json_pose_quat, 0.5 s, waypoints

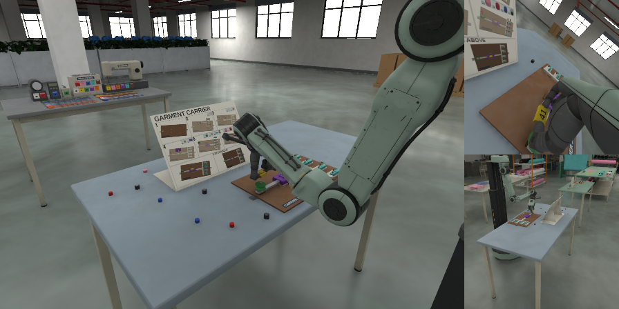R 549 -29 907, 1 -2 -100, 28 -96 2, 21, tips 22 29 129, 23 83 130, 8 54 76, -13 51 67. Base. Camera -140 573 1387, 76 -52 -40, -56 -83 0
{"arm": {"position": [0.549, -0.029, 0.907], "rotation": [0.009, 0.990, 0.140, 0.003], "gripper": 0.021, "thumb": [0.022, 0.029, 0.129], "index": [0.023, 0.083, 0.130], "middle": [0.008, 0.054, 0.076], "ring": [-0.013, 0.051, 0.067]}, "base": [0.000, 0.000, 0.000]}

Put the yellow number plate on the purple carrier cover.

{"arm": {"position": [0.535, -0.139, 0.892], "rotation": [0.018, 0.998, 0.056, 0.002], "gripper": 0.006, "thumb": [0.022, 0.033, 0.128], "index": [0.024, 0.077, 0.128], "middle": [0.008, 0.053, 0.076]}}
